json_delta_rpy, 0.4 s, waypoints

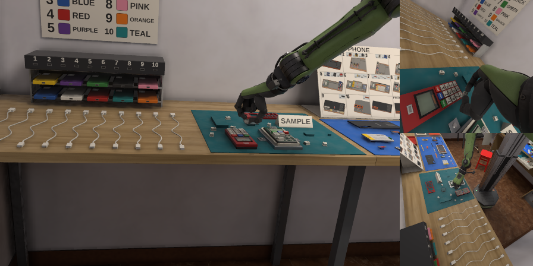R 301 -618 47, 8 -12 -99, 79 -59 13, 3, tips 18 33 107, 19 58 108, 7 44 65, -10 42 58. Base. Camera 310 479 355, 11 -94 -31, -99 -14 7

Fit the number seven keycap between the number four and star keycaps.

{"arm": {"position": {"x": -33.0, "y": 16.8, "z": -2.3}, "rotation": {"roll": 3.6, "pitch": 1.6, "yaw": 26.0}, "grip": 0.00, "thumb": {"thumb_x": 0.1, "thumb_y": 3.7, "thumb_z": -1.9}, "index": {"index_x": 0.6, "index_y": -4.6, "index_z": -2.3}, "middle": {"middle_x": 0.0, "middle_y": 0.0, "middle_z": -0.1}, "ring": {"ring_x": 0.0, "ring_y": -0.5, "ring_z": 0.7}}, "base": {"forward": -0.2, "left": 0.0, "turn_left": 0.0}}
